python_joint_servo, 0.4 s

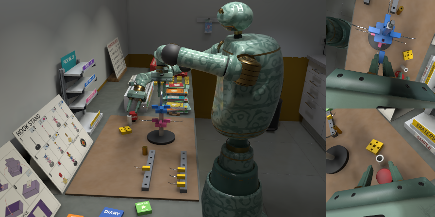R joints 65 35 -72 67 -89 57 -75, 598 -145 889, 22 67 -71, 95 -32 0, 45. L joints 107 -5 -105 82 138 -111 32, 420 -38 1028, 1 26 -97, 100 3 1, 13. Torso joints 357. Base. Camera 327 1412 1549, 5 -92 -38, -100 -6 0
right.servo_j([1.126, 0.615, -1.261, 1.161, -1.559, 1.001, -1.312])
right.gripper.move(0.045)
left.servo_j([1.875, -0.088, -1.829, 1.437, 2.406, -1.936, 0.559])
left.gripper.move(0.013)
torso.move(0.357)
base.move(0.000, 0.000, 0.000)

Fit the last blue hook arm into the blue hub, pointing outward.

right.servo_j([1.125, 0.609, -1.261, 1.153, -1.559, 1.000, -1.314])
left.servo_j([1.875, -0.083, -1.833, 1.442, 2.408, -1.936, 0.562])
left.gripper.move(0.000)
base.move(0.000, 0.000, -0.001)
